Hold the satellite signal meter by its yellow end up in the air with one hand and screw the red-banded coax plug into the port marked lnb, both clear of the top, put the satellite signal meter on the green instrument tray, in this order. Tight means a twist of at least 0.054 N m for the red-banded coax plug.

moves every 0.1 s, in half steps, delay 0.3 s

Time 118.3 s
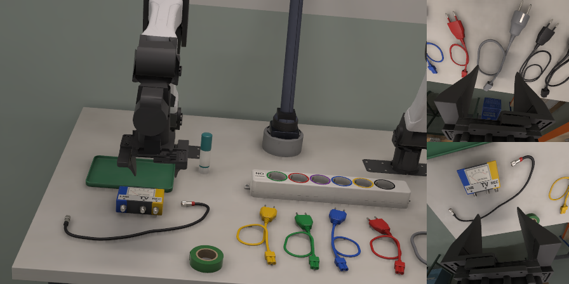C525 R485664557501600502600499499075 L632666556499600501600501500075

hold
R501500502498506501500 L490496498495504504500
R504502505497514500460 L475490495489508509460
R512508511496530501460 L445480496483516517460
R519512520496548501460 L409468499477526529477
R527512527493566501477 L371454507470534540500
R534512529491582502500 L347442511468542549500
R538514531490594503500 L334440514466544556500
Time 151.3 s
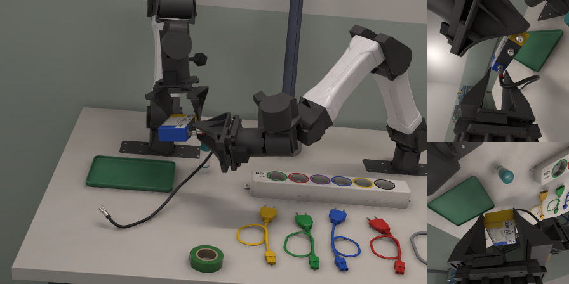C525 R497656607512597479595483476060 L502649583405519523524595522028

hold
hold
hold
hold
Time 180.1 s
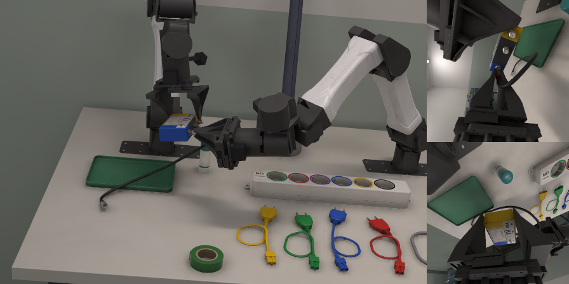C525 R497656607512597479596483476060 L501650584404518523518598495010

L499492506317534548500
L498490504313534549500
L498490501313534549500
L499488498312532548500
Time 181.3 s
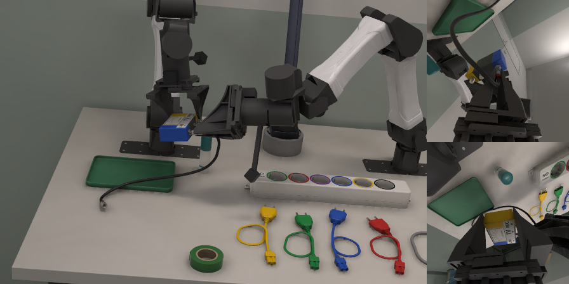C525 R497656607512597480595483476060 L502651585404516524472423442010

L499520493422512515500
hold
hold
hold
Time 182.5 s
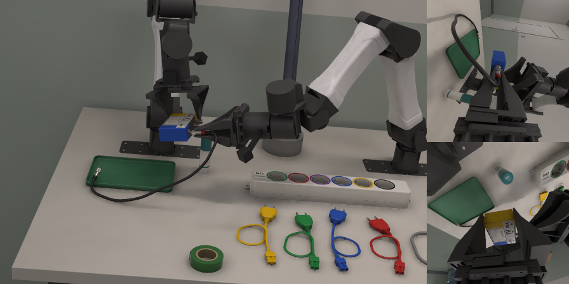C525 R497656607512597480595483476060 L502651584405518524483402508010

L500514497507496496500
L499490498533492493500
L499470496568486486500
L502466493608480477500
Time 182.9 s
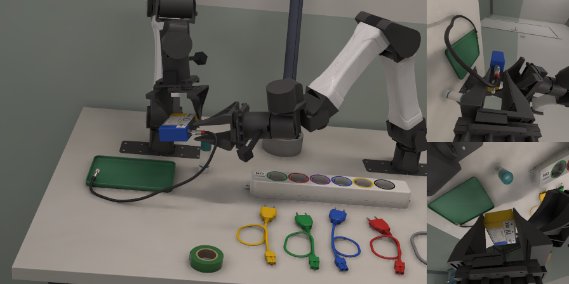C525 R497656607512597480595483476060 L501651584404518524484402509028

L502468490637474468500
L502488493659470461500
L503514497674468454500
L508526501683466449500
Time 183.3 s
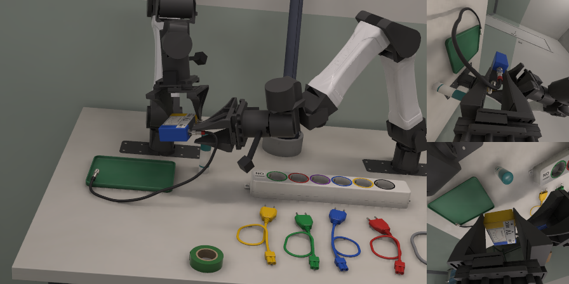C525 R497656607512597480595483476060 L501651583404518523476406474028

L507528505687466448500
L506524508689466450500
L506518511689466450500
L507512512690466451500
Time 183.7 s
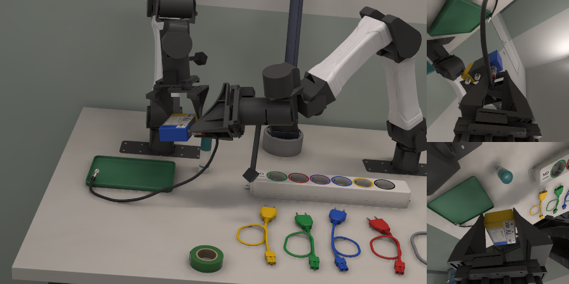C525 R497656607512597480595483476060 L501651582404517523472455415028

L504504512688468452500
L502494509685468455500
L501490507684470456500
L502498509685470455500
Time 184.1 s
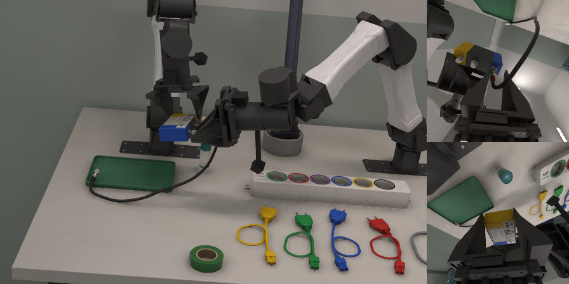C525 R497656607512597479595483476060 L501652582404518522485536408028

L502502509679470454500
L501498504662472461500
L503496503636478467472
L501498502598484477500
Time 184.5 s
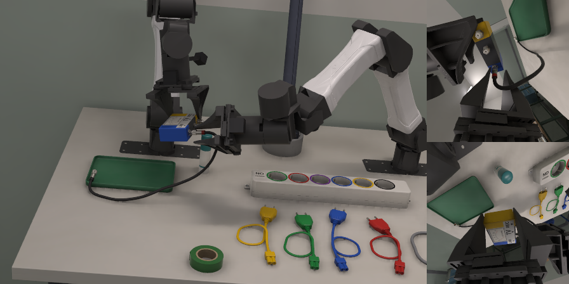C525 R497656607512597479595483476060 L502652583404518522509592463028

hold
hold
L500498500510500500500
L498476501469508512500
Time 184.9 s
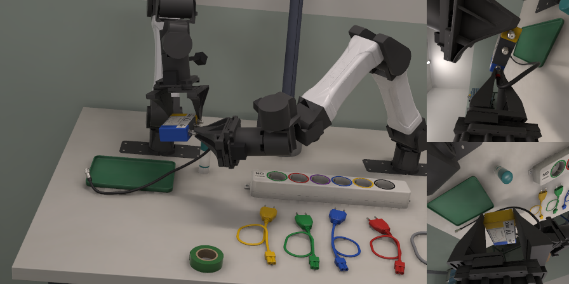C525 R497656607513597479595483476060 L502651584404519523523596515010

L498460504429514524500
L495462507386522534500
L496470508355526541500
L502486512336530543500
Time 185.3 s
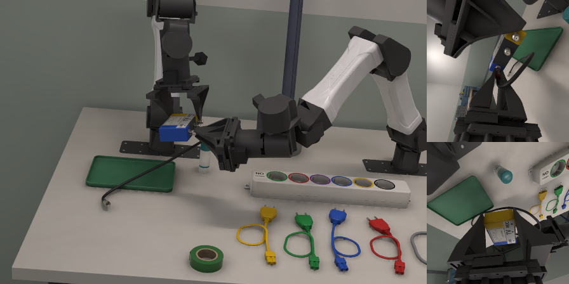C525 R497656607513597479595482476060 L502650584405519523522597512010

L504496512326532543500
L502494509319532547500
L500492503315532548500
L497490500312534548500
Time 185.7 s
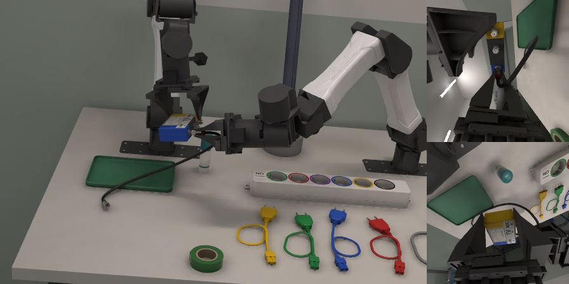C525 R497656607512597479595483476060 L502650584404518523505587451010

L496488495312534548500
L496488495312532548500
L496486495312532548500
L496484495312532548500
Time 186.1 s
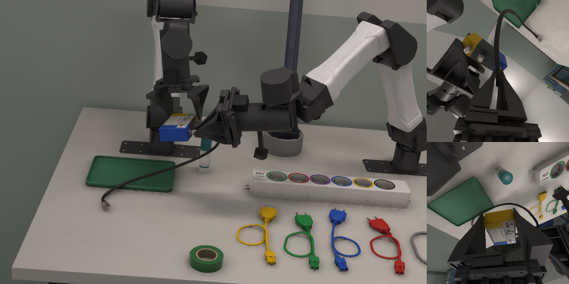C525 R497656607513597480596483476060 L502650585404517523482524405010

L496490495313532546500
L495506494316532544500
L495520494324532540500
L498522494342528534500
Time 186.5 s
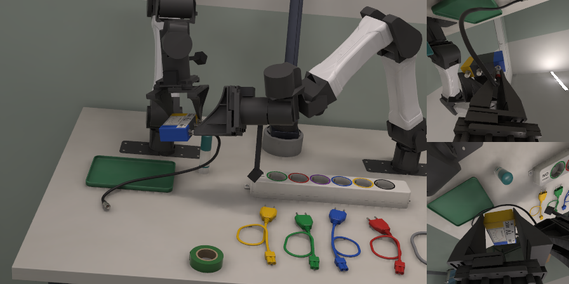C525 R497656607513597480596483476060 L502651585404517524471445422010

L501520494369522527500
L499518496407514519500
hold
hold
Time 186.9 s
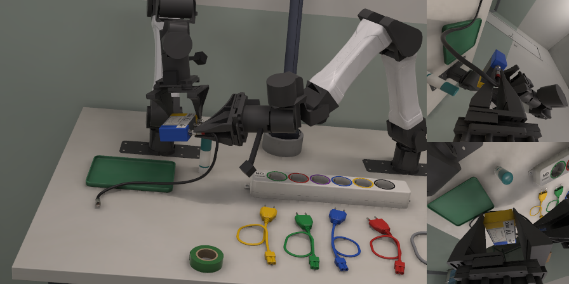C525 R497656607513597480595483476060 L502651585405517524478404483010

hold
hold
hold
L497520497494500499518
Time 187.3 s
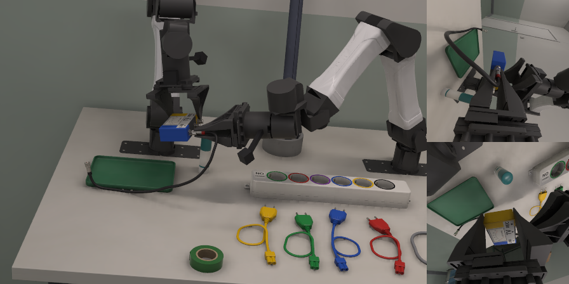C525 R497656607513597480595483476060 L502651584405518524483402506010

hold
hold
hold
L497510497510496497500
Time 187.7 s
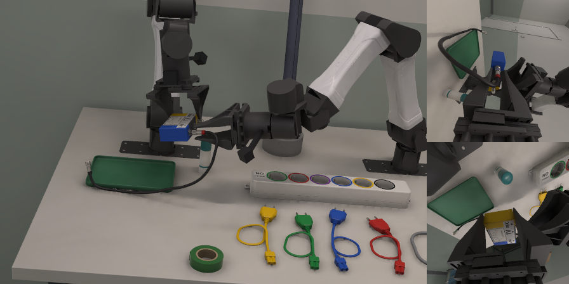C525 R497656607513597480595483476060 L502651584405518524484402508028

L495482497536492494500
L493464495571484486500
L498460491610478477500
L500468490640474469500
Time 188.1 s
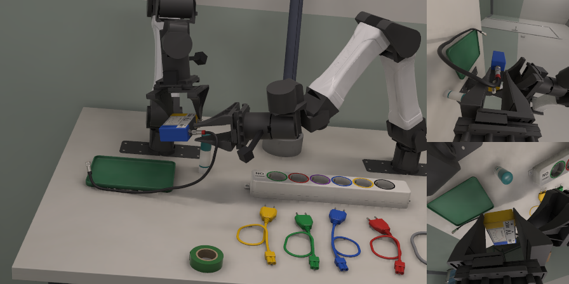C525 R497656607513597480595483476060 L502651584405518524483402506028

L503498495660470459500
L506522501675468452500
L508528504683468449500
L505526506686468449500
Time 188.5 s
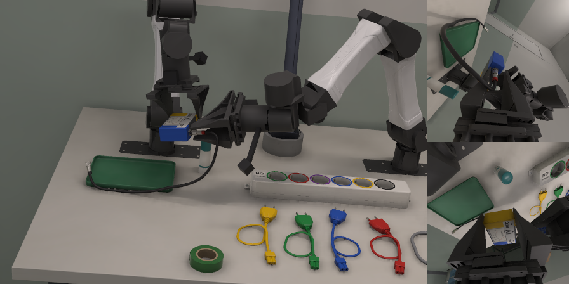C525 R497656607513597480595483476060 L501650582404517523474414456028

L505522509689468450500
L506516513689466450500
L507510512689466450500
L503502510688466452500
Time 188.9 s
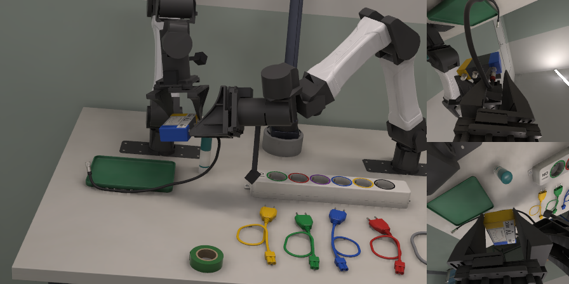C525 R497656607513597479595482476060 L501651582404518523473477406028

L501494507685468455500
L498492507685468458500
L499498508687468454500
L501500507678470456500
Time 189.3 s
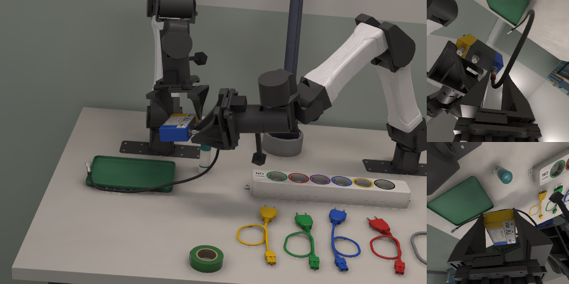C525 R497656607513597479595482476060 L501651582404518522491556417028

L500496503659474461500
L500496500631478468472
L502502499595484477500
L502506499
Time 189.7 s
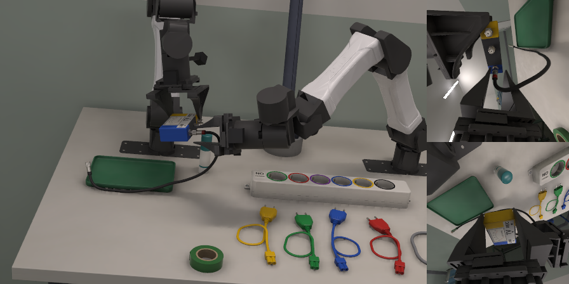C525 R497656607513597479595482476060 L501651584404519522515597482028

hold
L500496500507500502500
L498470501470508514500
L497454505432514524500
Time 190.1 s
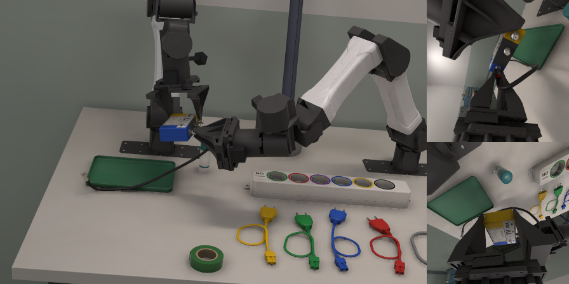C525 R497656607513597479595482476060 L501651584405520523524595519010

L495456509394520532500
L496466511368524538500
L503482513353528538500
L506494513350528537500
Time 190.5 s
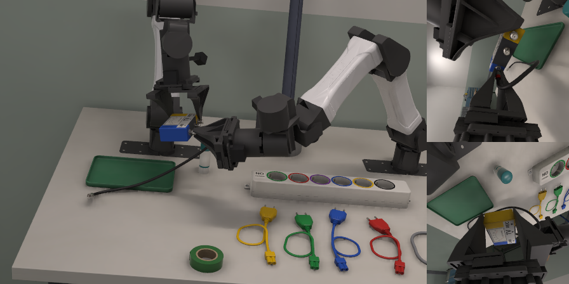C525 R497656607513597479595482476060 L501650584405519523520598502010

L506498511360528534500
L506498511383524528500
L506500511417518519500
hold
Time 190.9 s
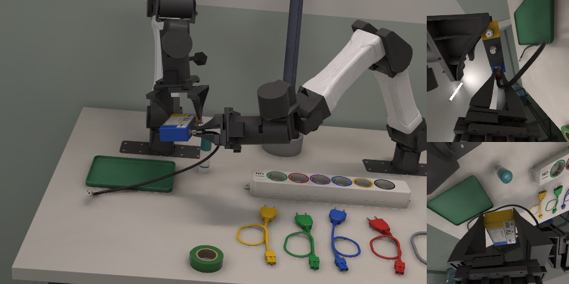C525 R497656607513597479596482477060 L501650584404518522503583444010

hold
hold
hold
hold
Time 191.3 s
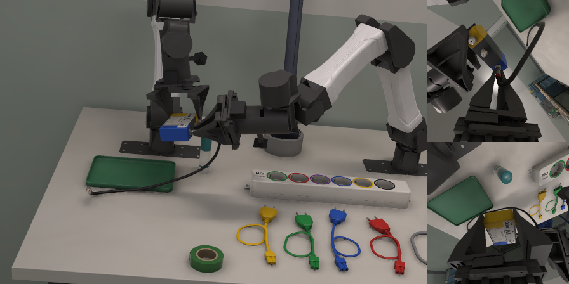C525 R497656607513597479596482477060 L501650584404517522493561421010

L505500509471508506500
L505500509446512513500
L502496506414516521500
L501494504388520530500
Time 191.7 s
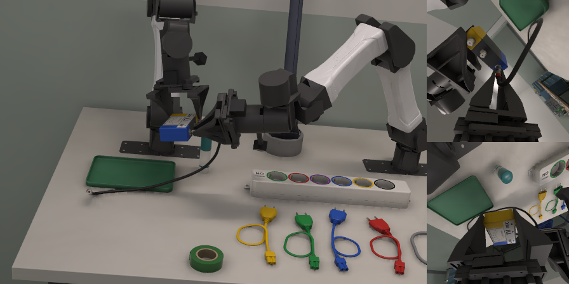C525 R497656607513597479596482477060 L501650584404517522492558419010

L501492502370522534500
L500492500361524536500
L499490498370522534500
L499488496386520528500
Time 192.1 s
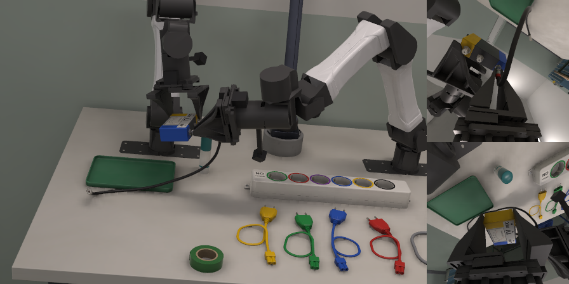C525 R497656607513597479596482477060 L501650585404517522482523404010

L497486497415514523500
hold
hold
hold
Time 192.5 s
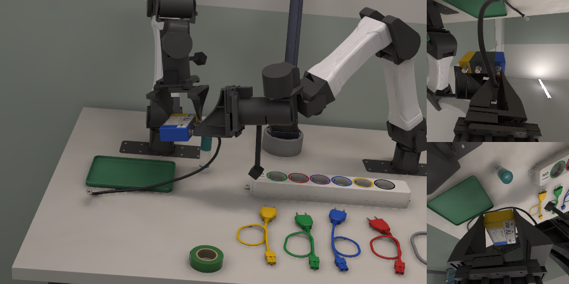C525 R497656607513597479596483477060 L501651585404517523473472408010

hold
hold
hold
L503484503460504512500
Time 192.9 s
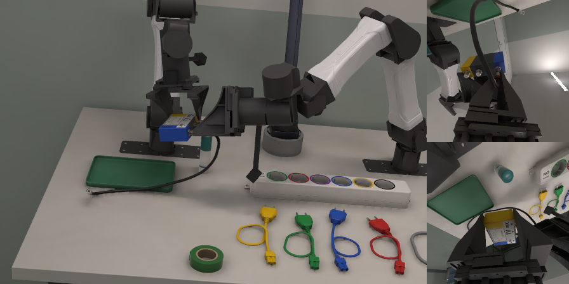C525 R497656607512597479596483477060 L501651584404517523472462412010

L503484503437510518500
L503482503415512523500
L501482504411514524500
L501480504427512521500
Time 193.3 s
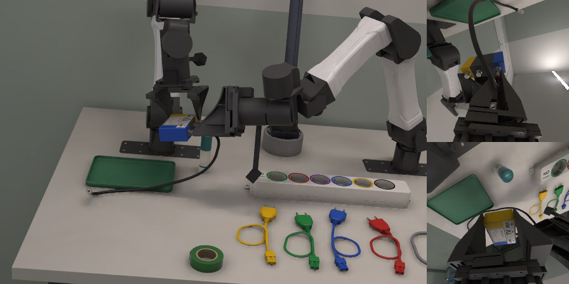C525 R497656607512597479596483477060 L501651584404517523472454416010

hold
hold
hold
hold
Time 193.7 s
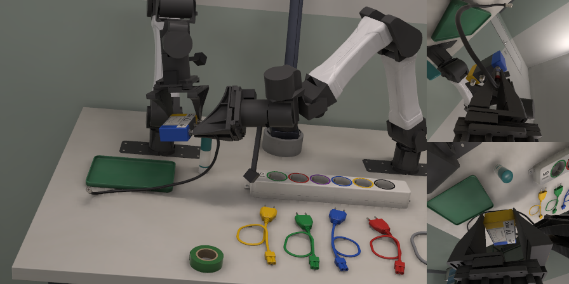C525 R497656607512597479596483477060 L501651584404517523472429435010

L501482504
hold
hold
L500500500500500500500
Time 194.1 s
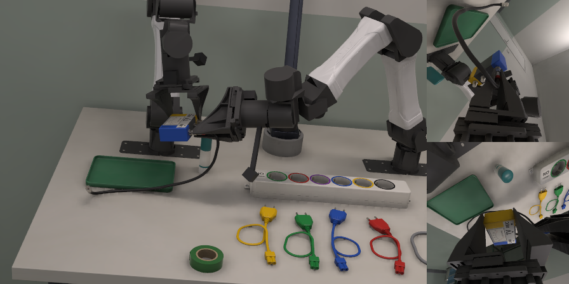C525 R497656607512597479596483477060 L501651584404517523472426439010

hold
hold
hold
hold
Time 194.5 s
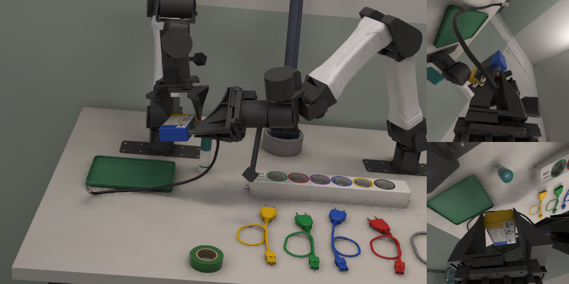C525 R497656607512597479596483477060 L501651584404517523472426439010

L500498500500500500522
hold
hold
hold
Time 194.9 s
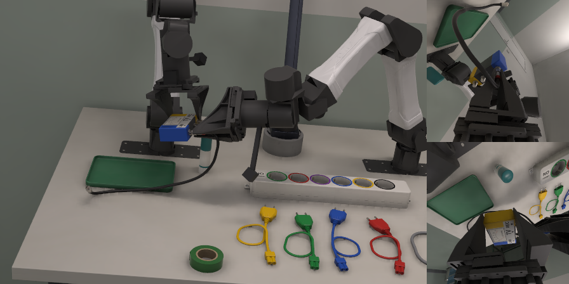C525 R497656607512597479596483477060 L501651584404517523472426439025

hold
hold
hold
hold
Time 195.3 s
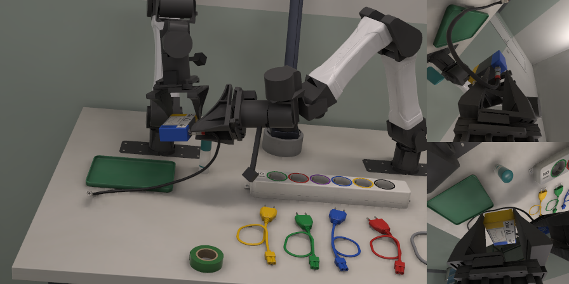C525 R497656607512597479596483477060 L501651584404517523472426439032

hold
hold
hold
hold
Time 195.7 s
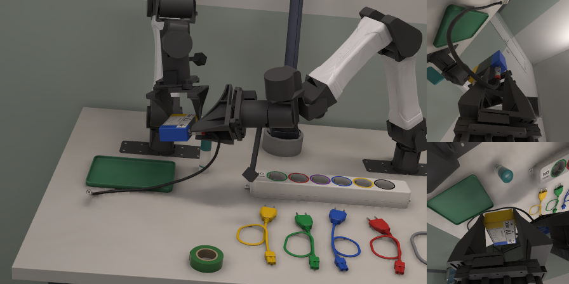C525 R497656607512597479596483477060 L501651584404517523472426439032

hold
L511484507
L523470512498502501500
L538460515
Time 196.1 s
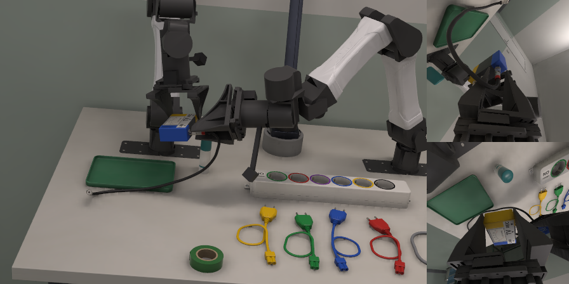C525 R497656607512597479596483477060 L501651584404517523472426439032

R500494497499502498500 L554450518
R496484493496508498500 L570444513
R490472485496518498500 L587444502
R477456475493532498500 L600444490
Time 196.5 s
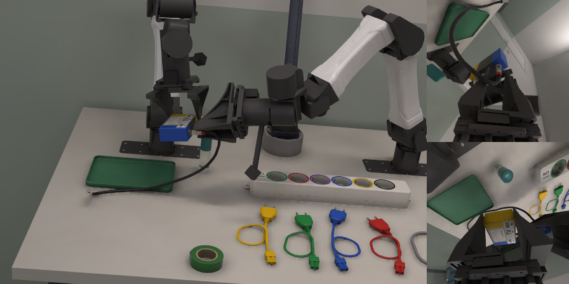C525 R497656607512597479596483477060 L504648585404517523472426439032

R462442463492546499500 L607442485499502498500
R453436458492558499500 L594434488497504500500
R449440459493568501500 L575430493496506501500
R448454465497572500500 L549448504
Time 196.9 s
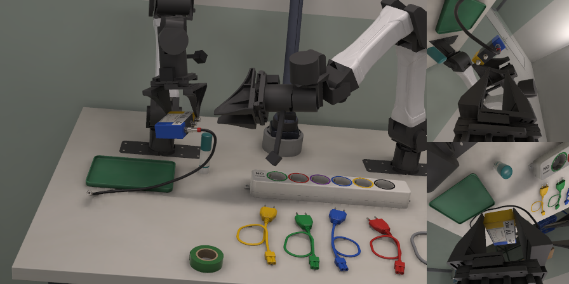C525 R494652604510597476592482466060 L516639583403515521475425439032

R449470469500576500500 L528470508
R453498471504578499500
R458522470507580499500 L508482506
R462542472510582500500
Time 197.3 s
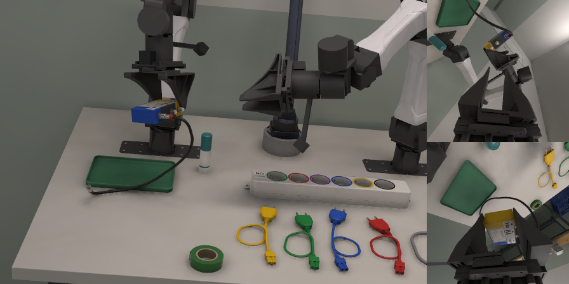C525 R487645598502596471577480439060 L525631581404515521475423441032

R464562472513584500500
R468584477517586499500
R472598482517586502500
R476610486515582503500
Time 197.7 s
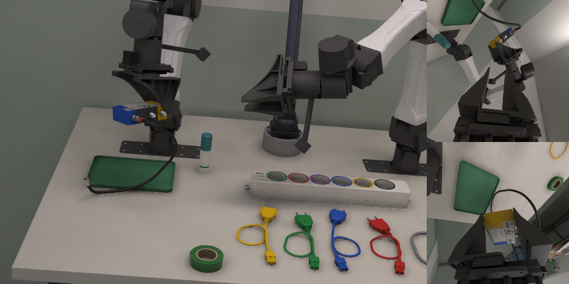C525 R482649596494598479551485415060 L526633582404517523472425440032

R481614492514574504500
R483604501509562505500
R486590509502546506500
R487566513
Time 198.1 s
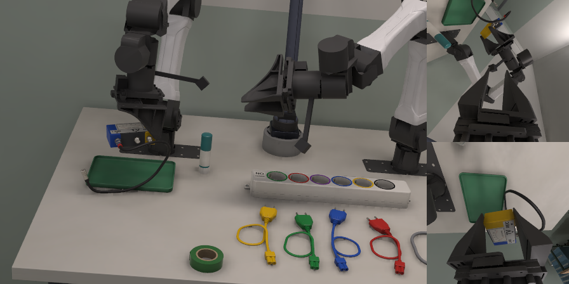C525 R480665597490599495518497402060 L526633582404517523472425440032

R489548514494516505500
R488526507
R488514502
hold
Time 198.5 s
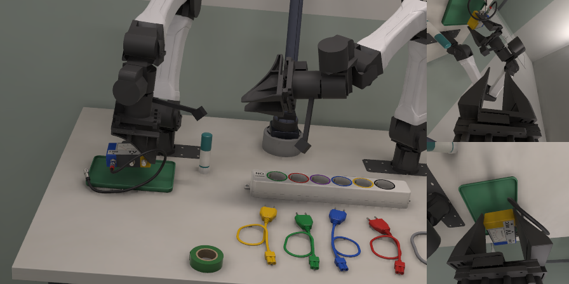C525 R480677601489599502501502400060 L526633582404517523472425440032

hold
hold
hold
R496504501
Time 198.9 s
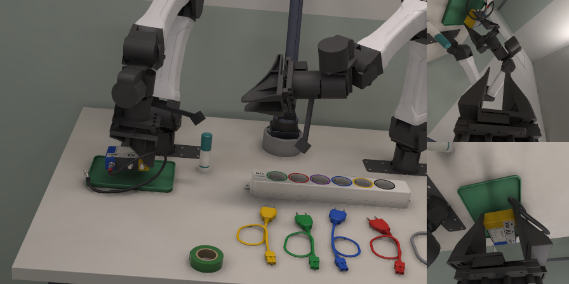C525 R479679601489599500499500400060 L526633582404517523472425440032

R497508503
R496518511
R495526517
R493532523
R492536522
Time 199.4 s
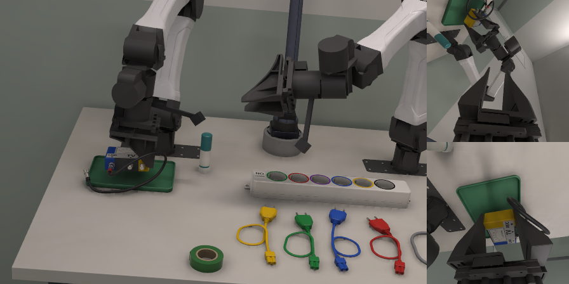C525 R479680602488599499499499400060 L526633582404517523472425440032

R493534516
R492532509
R493526504
R493520498497498503500
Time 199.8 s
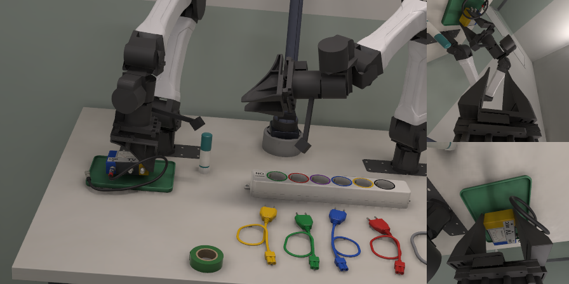C525 R479685606489599501498501400060 L526633582404517523472425440032

R494518499
R497518500
hold
hold
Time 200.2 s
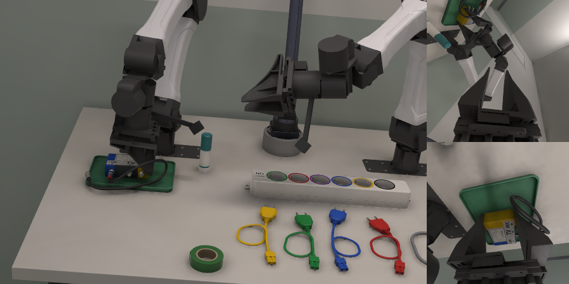C525 R478687607487599500499499400060 L526633582404517523472425440032

hold
hold
R500500500500500500500
hold
hold
